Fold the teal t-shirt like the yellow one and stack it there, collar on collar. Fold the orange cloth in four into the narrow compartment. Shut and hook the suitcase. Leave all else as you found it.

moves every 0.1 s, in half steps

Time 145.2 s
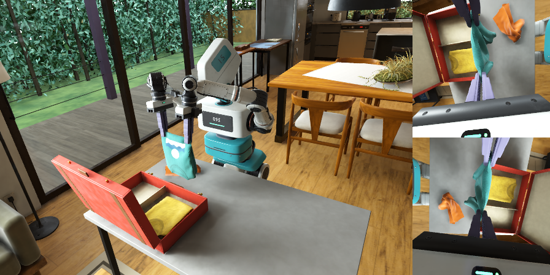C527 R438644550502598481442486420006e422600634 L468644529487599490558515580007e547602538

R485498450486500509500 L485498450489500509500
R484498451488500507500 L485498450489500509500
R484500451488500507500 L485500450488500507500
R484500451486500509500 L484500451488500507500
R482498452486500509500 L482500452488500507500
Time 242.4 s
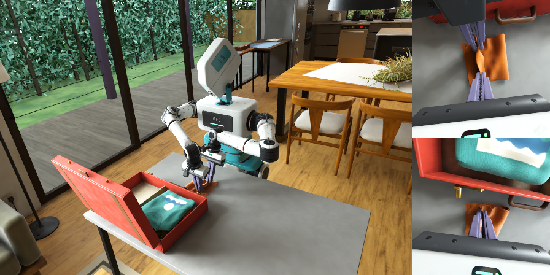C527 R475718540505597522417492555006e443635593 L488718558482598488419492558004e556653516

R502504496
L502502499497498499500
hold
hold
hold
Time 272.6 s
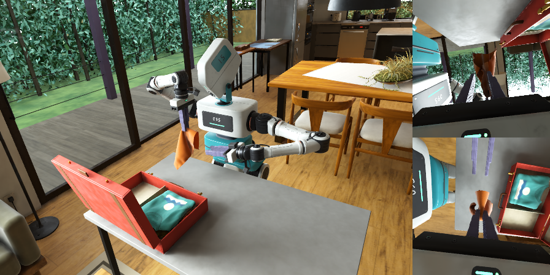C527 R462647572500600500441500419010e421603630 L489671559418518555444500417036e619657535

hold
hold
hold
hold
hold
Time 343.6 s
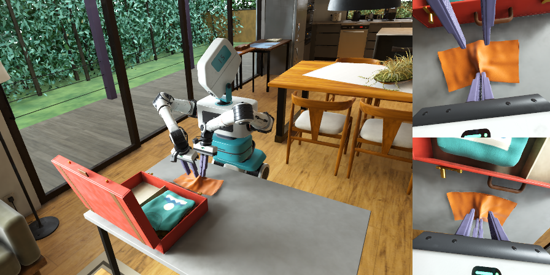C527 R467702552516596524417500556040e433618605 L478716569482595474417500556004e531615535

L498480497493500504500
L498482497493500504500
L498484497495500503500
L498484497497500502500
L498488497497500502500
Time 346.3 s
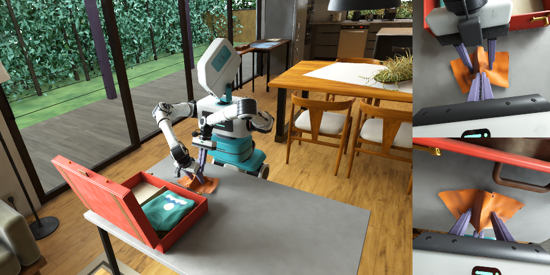C527 R472718561526588539417500556058e431631600 L476707566479593469417500556004e535610537

hold
hold
hold
R499500498500500500494
hold
R500500500500500500494
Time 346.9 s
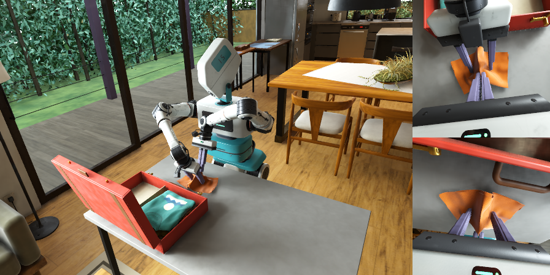C527 R472718561526588539417500556055e430631600 L476707566479593469417500556004e535610537

R500500500500500500494
R500500500500500500494
hold
R500500500500500500494
hold
R500500500500500500494
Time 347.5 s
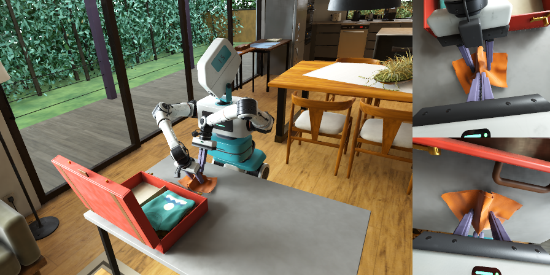C527 R472718561526588539417500556046e430631600 L476707566479593469417500556004e535610537

hold
R502500499500500500494
hold
R500500500500500500494
hold
R500500500500500500494
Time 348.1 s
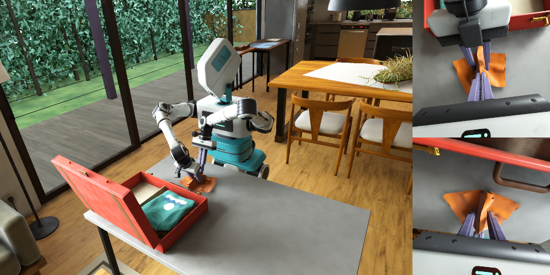C527 R472718561526588539417500556034e431631600 L476707566479593469417500556004e535610537

hold
R500500500500500500494
hold
R500500500500500500494
hold
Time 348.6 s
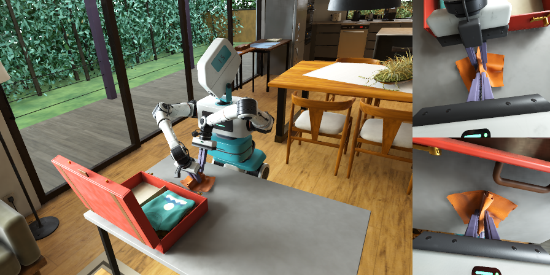C527 R473718561526588539417500556016e431631600 L476707566479593469417500556004e535610537

R500500500500500500494
hold
R500500500500500500497
hold
R500500500500500500497
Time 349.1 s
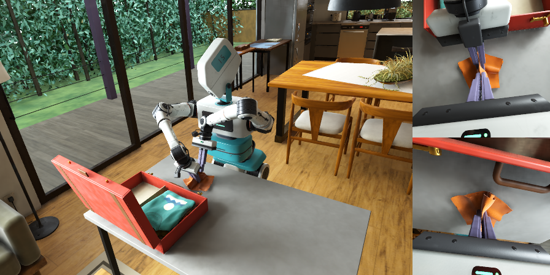C527 R472718561526588539417500556004e431631600 L476707566479593469417500556004e535610537

hold
hold
R501500502500500500504
hold
R500500500
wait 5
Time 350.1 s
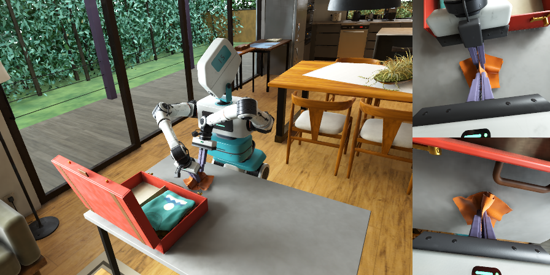C527 R473718561526588539417500556003e431631600 L476707566479593469417500556004e535610537

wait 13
L500500500500500500526
hold
hold
hold
hold
hold
hold
hold
L501494502
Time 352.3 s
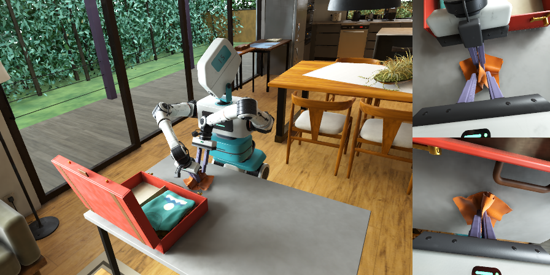C527 R473718561526588539417500556003e431631600 L476707566479593469417500556030e535610537

L503484505
L507472507503498498500
L508462509507498496500
L514456503508500495500e538486493
L526454493508500495500
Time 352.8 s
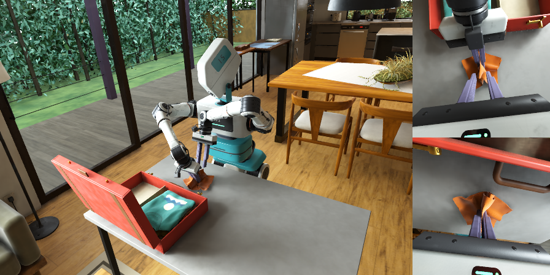C527 R473718561526588539417500556003e430631600 L478698568482594473417500556030e541607536

L536458482511500495500
L543472471511500495500
L546482464512502497500
L548486460511502498500
L550488459509502499500e587524476
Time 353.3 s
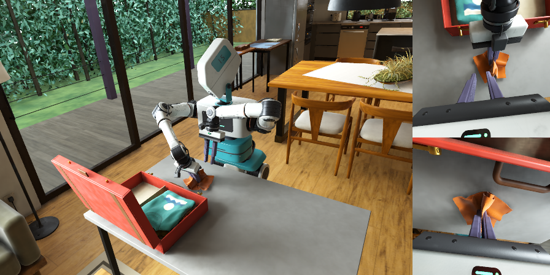C527 R473718561526588539417500556003e430631600 L490690560484597484418496557030e562611528

L548490460507500500500e582524484
L547490459504500500500e578526489
L546492457504500500500e573530492
L540492458504500500500e566530496
L537494460e557526500
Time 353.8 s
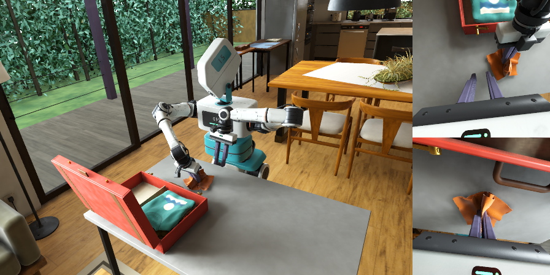C527 R473718561526588539417500556003e430631600 L503688548483598490418492557030e584619525

L531496466502500499500
L522498475
L514500484500500500500
hold
hold
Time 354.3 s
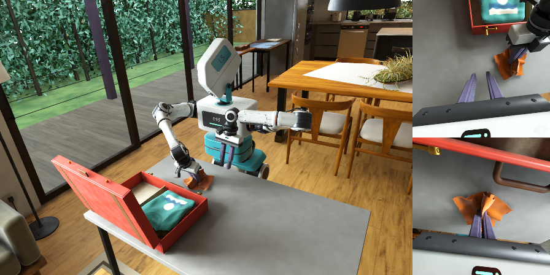C527 R473718561526588539417500556003e430631600 L509687543483598491418491557030e592624526

hold
R500494500498500501500 L501498494500500500494
R500488500495500503500 L505498490
R499482498490500506500 L509498485499500503494
R499476498486500509500e500458519 L511496479500500504500
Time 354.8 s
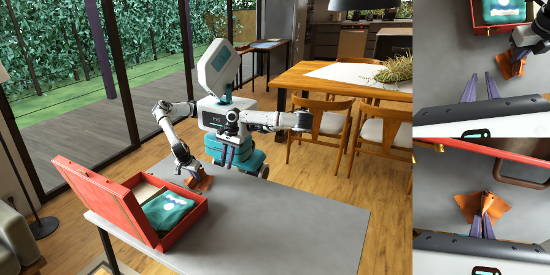C527 R473715561524590535417500556003e430627602 L510687541482598491418490557024e594625526

R499472498486500509500e502452522 L511496476502502506494
R497470499486500509500 L512496474502502506500
R497468499486500509500 L511494472500500507494
R499468498488500507500 L508494471500500507500
R499468498491500508500 L506494472500502507494
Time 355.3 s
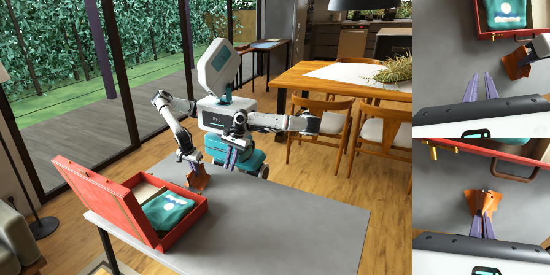C527 R472707560516596523417501556003e430615608 L513685533475597492420485558018e603631528

R498468497491500508500 L505496473498502508500
R498468497490500506500 L503494475498502508500
R497468499492500505500 L501494476499502510500
R497470499492500505500 L500494474499502510500
R499470498493500507500 L499494472497502511496
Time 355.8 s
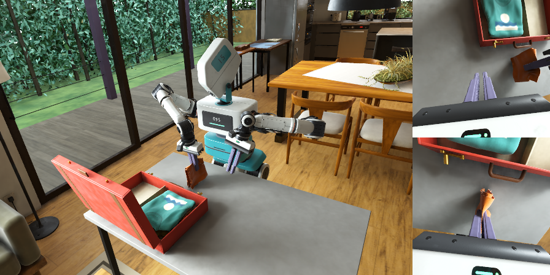C527 R471698560510599514417501556003e432608614 L514684526467594492423478560012e609637530

R496468498494500506500 L497494473497502514500
R496468498493500504500 L496494472497502514497
R497472499495500503500 L496494474497504514500
R497476499497500502500 L495494477497504511500
R499480498497500502500 L495496482496502509500
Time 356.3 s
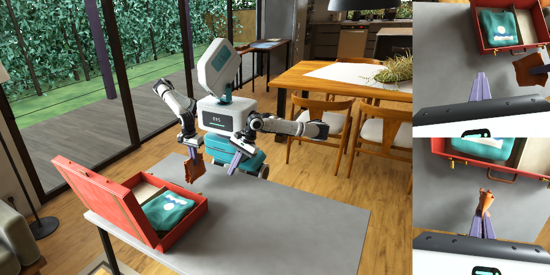C527 R471690559506599508417501556003e433603618 L513682519455589490428471563000e615642533

R499486498 L495498489498500508500
L498498494
R499498498
hold
hold
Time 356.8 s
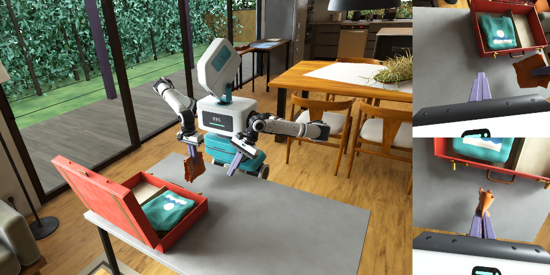C527 R471688559506600507417501556003e433602618 L512682517452587490429468563000e616643534

hold
hold
hold
hold
hold
hold
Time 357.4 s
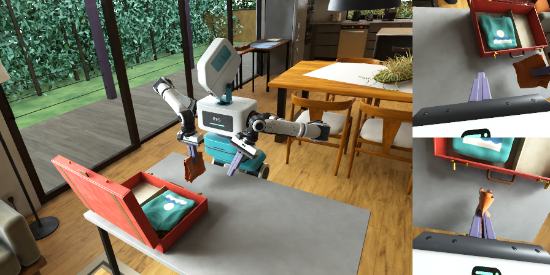C527 R471688559506600507417501556003e433602618 L512682517452587490429469563000e616643534

hold
R493490500498506501500 L495500496498500501500
R486482500498512501500 L492498491497500502500
R478472499498520501500 L490496488494500502500
R472466496498526501500 L488494484492500503500
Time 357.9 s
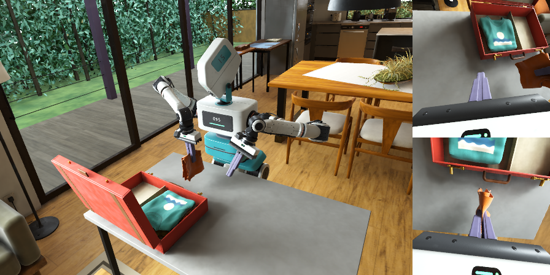C527 R468685559506600505423501564003e433600621 L511681515451586487429470564000e616643534

R465464496497530502500 L486494481492500505500
R459466495495530503500 L485494476492500505500
R455472493495530503500e502484525 L485492476490500504500
R452480492497530502500 L483492477490498504500
R451486493495530503500 L483494477490498506500e494494499
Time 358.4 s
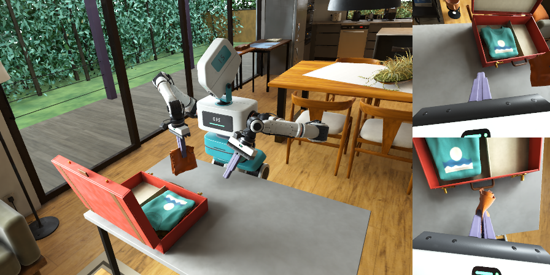C527 R456676557505600500444503583003e431596628 L507679509448583480430473566000e614642532

R448490493495530503500 L483494477490500506500e496490500
R447490491493528504500 L483494477489500505500e493494497
R444492490492526503500e473510517 L483494477490498504500
R444494490492526503500e467514516 L483494477492498505500
R443494491494526502500e471514514 L483494477492498505500
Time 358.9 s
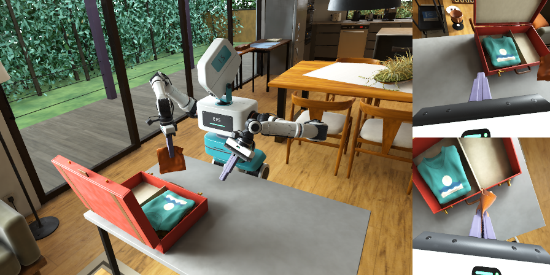C527 R441674554502600493468507594003e426597632 L502678503445578472431476568000e612641532

R445494487492526503500e472516513 L485494476490498504500
R445496485491526501500 L483494477489500505500
R447498484491526501500e480514506 L483494477490500506500
R449500483491524501500e478518502 L485492476492498505500
R448500481491524501500e482516502 L483492477490498504500
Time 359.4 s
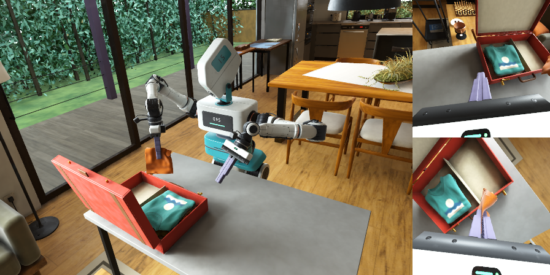C527 R426673550498599485492515599003e419602635 L498676496442573464431479569000e611640530

R447500479491524501500e483518499 L483494477490498504500
R448500478491524501500e480522498 L483494477492498505500
R449502475491524501500 L483494477490500506500
R448502474490524499500 L483494477490500506500
R450502473488524500500 L485494476492498505500
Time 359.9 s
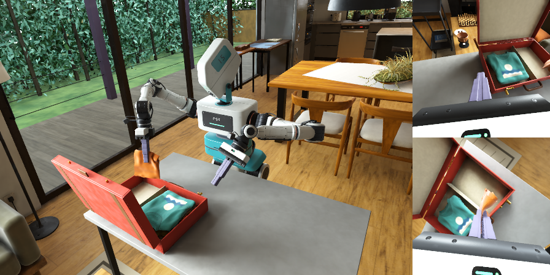C527 R412673543494597478515523596003e415607633 L493674490439567457431482570000e608640529

R451502472488522500500e490516492 L483494477490498504500
R453502470490522499500e485524488 L483492477489498505500
R455504469490520499500 L483492477490498506500
R458504467491518501500 L485494476492498505500
R460504466491518501500 L485494476492498505500
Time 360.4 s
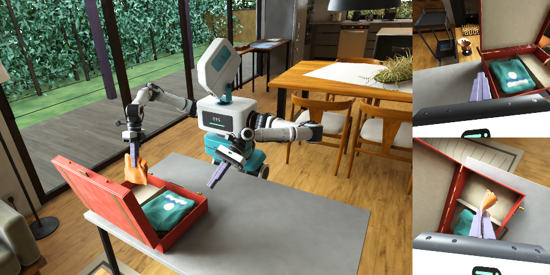C527 R399674535490595470533531589003e413612629 L489672483437560450431485571000e606640527

R462508465490518499500 L483494477492498505500
R463514464490516499500 L483492477490498506500
R463518464490514499500 L483494477489498505500
R465522463490514499500 L483494477490500504500
R465524463490514499500 L483492477492500505500
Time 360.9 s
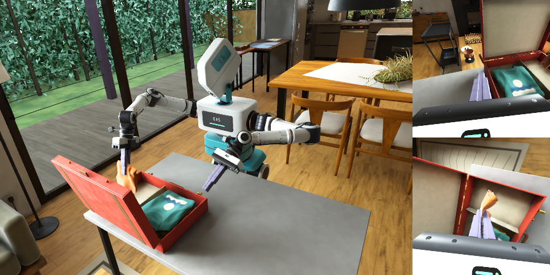C527 R389678525486592464547538580003e414618622 L484671477435552445430489571000e602640525

R469524465493512500500 L486494478492498505500
R474522469493510500500 L487494482493498504500
R480516475494508502500 L490496488495498503500
R486512481496504500500 L494496490495500503500
R494506490
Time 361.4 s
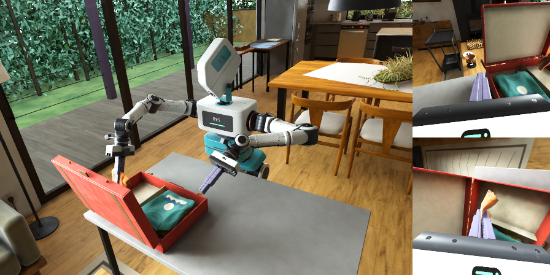C527 R382684517484590460553542573003e415625616 L481669472434546441430490571000e600641524

hold
hold
hold
hold
hold
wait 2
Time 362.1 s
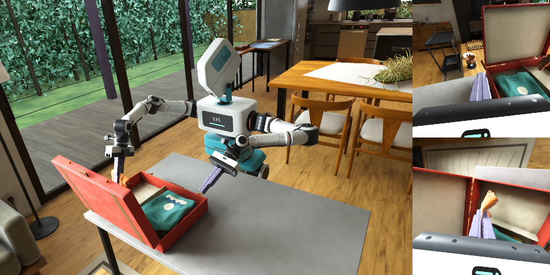C527 R382684517484590460553542573003e415625616 L481669472434546441430490571000e600641524

R498504497500502500500
R494510494
R493518493498500501500
R492524491
R492526491498502501500
